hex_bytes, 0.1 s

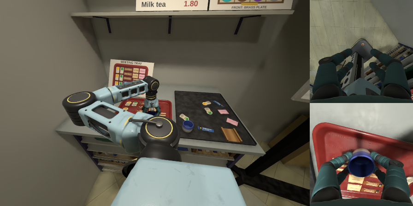R -20 459 484, 0 100 0, -99 0 -11, 36, tips 19 -26 131, 19 26 131, -19 31 131, -19 -30 131. L -246 245 -348, 0 100 -1, -63 0 78, 40, tips 19 28 131, 19 -28 131, -19 -28 131, -19 28 131. Base. Head -83 37. Camera 1315, 0 60 80, 100 0 0

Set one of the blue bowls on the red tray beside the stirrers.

7F380680B800800800CEC8008008008008008008008008008008008007FB8027FE800800800A4C800800800800800800800800800800800800800800800800800
